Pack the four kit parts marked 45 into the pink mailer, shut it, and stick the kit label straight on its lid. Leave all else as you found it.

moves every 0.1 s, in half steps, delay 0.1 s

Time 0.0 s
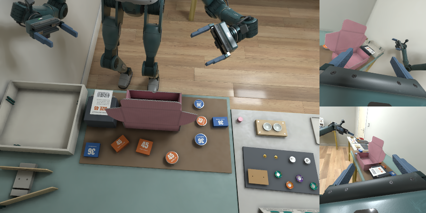C564 R414662395584507446454457423110e373706483 L537663386410507457457472586110e569693475

hold
R500500498
R500502492498502502500
R500502480495506505500
R499504467492510511500e494492489
R499506455489514514500e489488485
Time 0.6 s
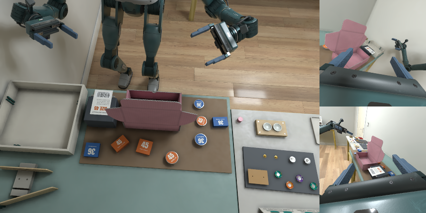C564 R414662393583508444453454424110e373705482 L537663386410507457457472586110e569693475

R498508442486518519500e490486481
R494508431481522525500e491482476
R492508423475524532500e489480473
R489506418472526537500e490476469
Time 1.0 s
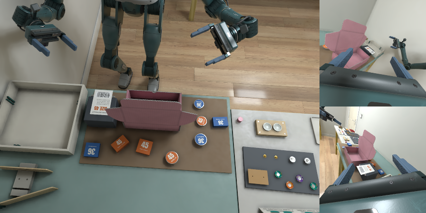C564 R414663381574512433452440436110e371702478 L537663386410507457457472586110e569693475

R486502413466528544500e489472467
R482496412458528553500e485468466
R480488412452528562500e485464464
R480476418447526569500e485460462
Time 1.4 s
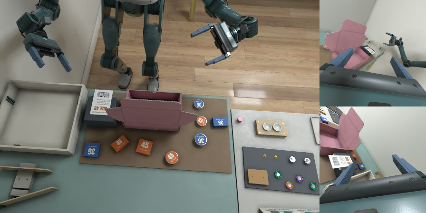C564 R411663362555513417466413464110e368696471 L537663386410507457457472586110e569693475

R485466425441524578500e485456462
R491456435437520587500e483452464
R503450447434516592500e483450464
R514448460428510599500e485448466
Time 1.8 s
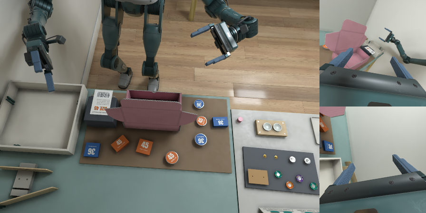C564 R408657346535500406517402507110e365687463 L537663386410507457457472586110e569693475

R530454474426502607500e484444470
R541466488427496613500
R549488500431488616500
R553514511432482619500e484438478
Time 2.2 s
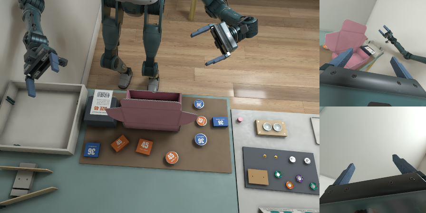C564 R414647339542478412578459547110e362675456 L537663386410507457457472586110e569693475

R563538521434472621500e494444478
R577562534433462623500e503444474
R575580544433452625500e510440471
R553598550437444624500e516440473
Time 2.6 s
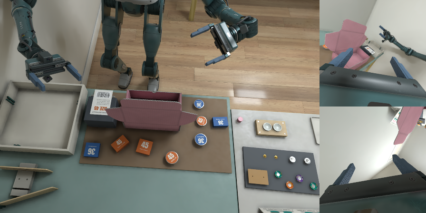C564 R427654344574491433559557557110e360662451 L537663386410507457457472586110e569694475

R514612550446440621500e518442473
R472614545455438615500
R434608541466438611500
R403588535478442604500
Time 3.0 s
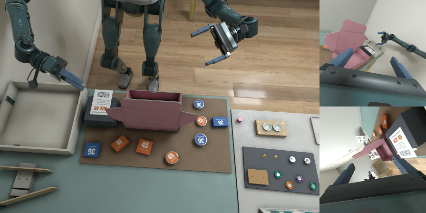C564 R431677354582544463464589528110e363650446 L537663386410507457457472586110e569693475

R377566529488444598500
R364542527496450589500
R360518524504458580500
R364496523508466571500
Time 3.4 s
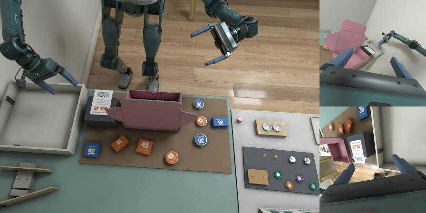C564 R406692360542589482409541492110e366638443 L537663386410507457457472586110e569693475

R375480523511472564500
R391470522513478554500e511474498
R408466520513484544500e509482498
R427468517513488535500e509488498
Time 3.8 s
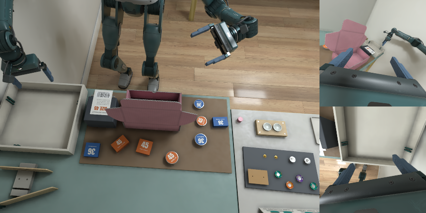C564 R379689365498600493404496472110e369631443 L537663386410507457457472586110e569693475

R446472513511492527500e511486498
R467482510507496516500e506490499
R485490503503500507500
R496498501
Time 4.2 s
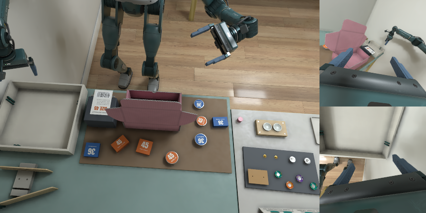C564 R366683368478598500408479466110e370628443 L537663386410507457457472586110e569694475

hold
hold
hold
B502501503
B509503511
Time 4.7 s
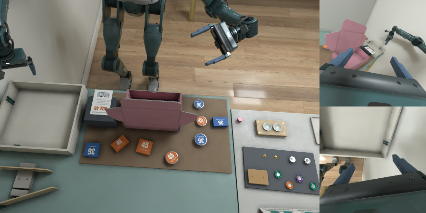C564 R366682368477597500408479466110e370628442 L537663386410507457457472586110e569694475

B520507524
B532512538
B542516551
B549520560
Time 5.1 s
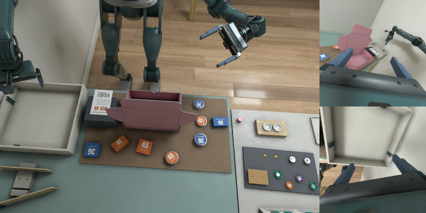C564 R380682350478597498412479458110e376628429 L549663383414507449449472582110e572694474

B554523567
B559525573
B561525576
B560525575
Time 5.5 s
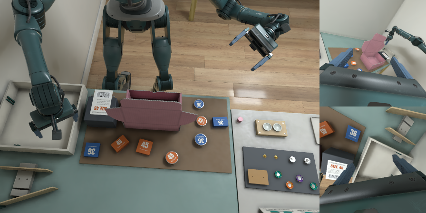C564 R421682311478597494422479441110e400628389 L579663378426507433434472570110e583694472

B558525573
B553522566
B548519559
B540516549
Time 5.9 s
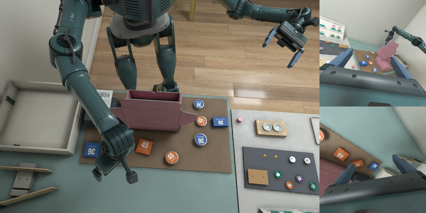C564 R470682282480597490436479426110e434628353 L611663380442507419421472554110e595694473

B530512537
B519507524
B508503510
hold
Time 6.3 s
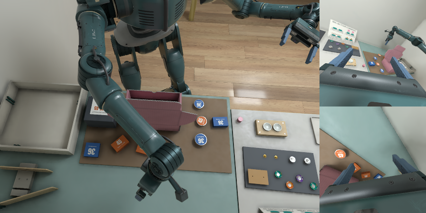C564 R495682271481597488444479420110e456628336 L626663384450507413416472546110e601694475

hold
hold
hold
R498518518505494497464 L482508488507498497460
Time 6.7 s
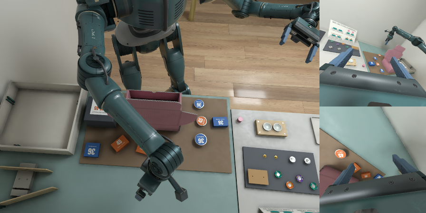C564 R495682272481597488444479420110e456628336 L625663384450507414416472546110e602694475

R494538538508488491500 L463516474516498493460
R489556561511482486500 L441524461522498490460
R486562579514476482500 L428530452529498490464
R483564590512474482500 L421534449533498490500
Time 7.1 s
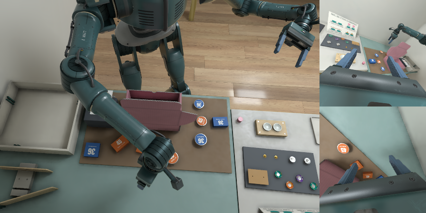C564 R493691281489599492451488413087e445629335 L616667377452521415414471541084e602692476

R481562592508474481500 L419534448533496489500
R480562594504476482500 L417536448533496489500
R479560590503480484500 L415536449533498489500
R484554578504484489500 L414540453533498487500e545454450
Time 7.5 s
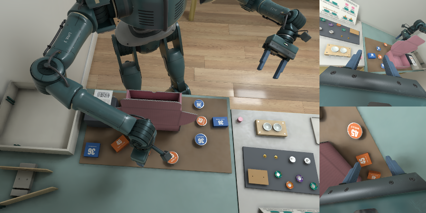C564 R489705301503600495467497406074e424633336 L598675366456545422411469532062e609685476

R487544561504486493500 L417542456533496487500e533472429
R493524533 L419546458532494484500e515498409
R498508512502498498500 L416548460530494482500
L418550460529494479500
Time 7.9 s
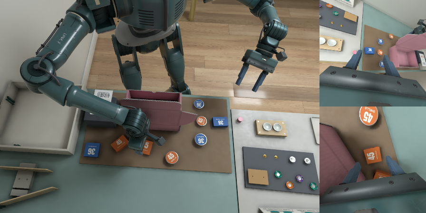C564 R487712311508600497475499403074e415637339 L580685357465567435406472522062e616679462

L420552463527494477500
L423554466525494477500
L423558466525492477500
L427560466525492477500
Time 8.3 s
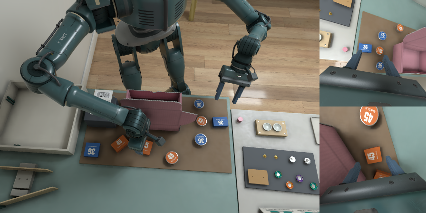C564 R487712311508600498475500403074e415637339 L563697349480584449402485513062e610684437

L431558469523494476500
L440548473520494482500
L455538478517496487500
L476522489509498494500e478492467
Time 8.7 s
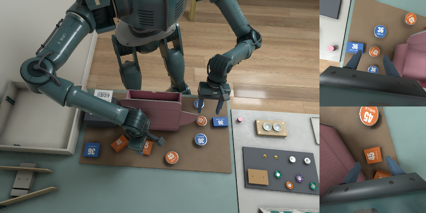C564 R487712311508600498475500403074e415637339 L550709343496593463400498506062e597687417

hold
L500500500500500500500
hold
hold
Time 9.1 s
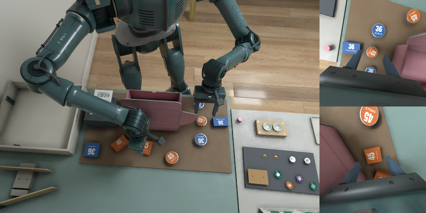C564 R487712311508600498475500403074e415637339 L548711342498594466400500506062e595686412

hold
L502520500500500500497
L500540498500500500496
L501554494
L500556492500500500497
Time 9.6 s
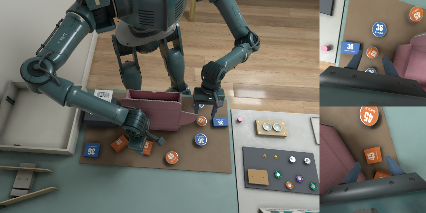C564 R487712311508600498475500403074e415637339 L548715342498594466400500506058e594687414

L499550494
L499534494
L501518496
hold
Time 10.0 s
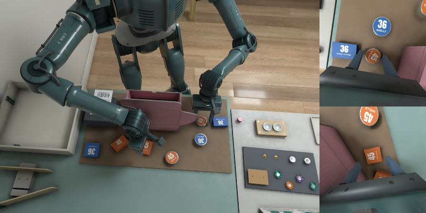C564 R487712311508600498475500403074e415637339 L548725340498594466400500506055e593690416

L500500500
L500500500500500500497
hold
hold
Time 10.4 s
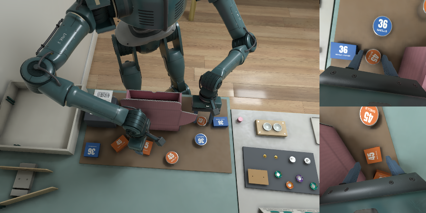C564 R487712311508600498475500403074e415637339 L548726340498594466400500506052e593690416

L500498500500500500497
hold
L500500500500500500497
hold
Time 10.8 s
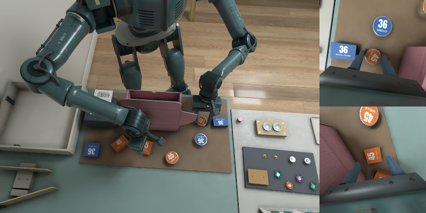C564 R487712311508600498475500403074e415637339 L548726340498594466400500506046e593690416

L500500500500500500497
hold
hold
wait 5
R501518496500500500497 L495478505500500502500
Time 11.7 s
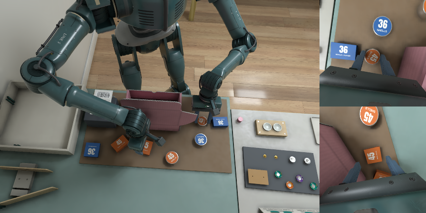C564 R487712311508600498475500403074e415637339 L548726340498594466400500506044e593690416

R503538495500502500496 L488452510501502504500
R503550496 L470432514502504509500
R502550498500500500497 L449422518503504513500
R502542498498500500500e511512496 L428424522502504511500e480480459
